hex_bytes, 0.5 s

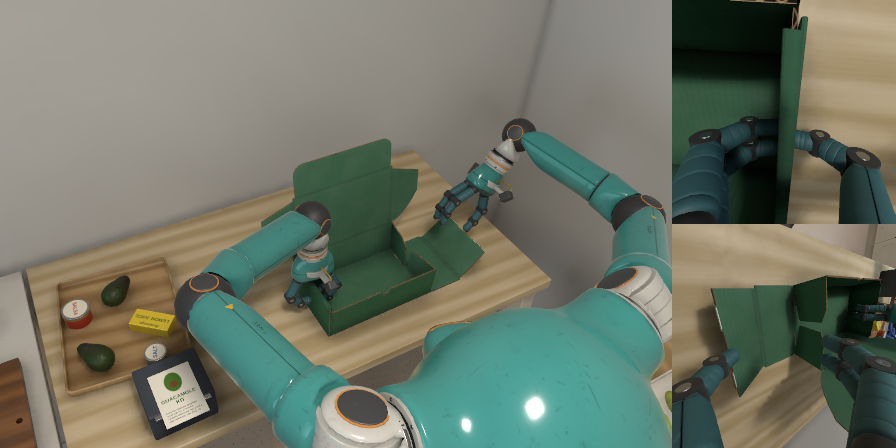R 293 918 1035, -52 80 -30, -70 -60 -39, 90, tips 0 -58 145, 12 49 146, -12 49 146. L -24 998 856, 1 100 0, -87 1 -49, 4, tips 0 11 128, 12 -10 130, -12 -10 129. Base. Camera 1028, 2 67 74, 100 -3 0

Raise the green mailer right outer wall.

7F048990F8008008005358008A580E800800800800800800800800800800800800FFF800800800800800800800800800800800800
